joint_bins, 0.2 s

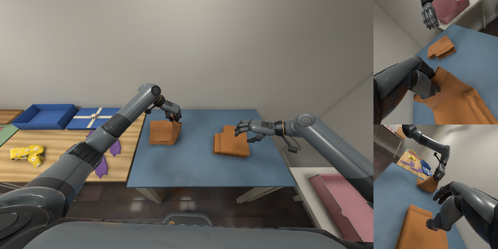R joints -3 65 -3 113 113 -56 -60, 484 -264 953, 14 34 -93, 36 86 37, 54, tips 16 12 123, 27 82 125, 6 82 124, -16 83 121. L joints 40 33 -31 85 79 -77 -50, 601 90 926, 0 -4 -100, -8 100 -4, 0, tips 15 -38 123, 24 -51 124, 6 -53 124, -13 -48 121. Torso joints 710. Base. Head 2 50. Camera 127 3 1460, 64 2 -77, 3 -100 0

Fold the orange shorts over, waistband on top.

128 128 128 128 128 128 128 144 128 128 128 128 128 128 128 128 128 128 128 128 123 135 138 132 137 125 122 0 128 128 128 128 128 128 128 128 128 128 128 128 128 128 128 128 128 128
